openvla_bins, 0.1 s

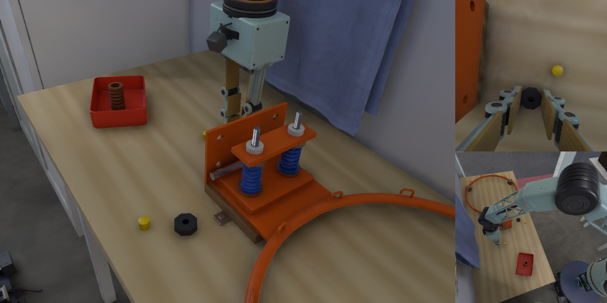R 23 -47 767, -6 79 62, -60 -52 61, 34. Camera 465, 5 -78 -62

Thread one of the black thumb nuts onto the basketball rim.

129 120 122 129 111 115 41
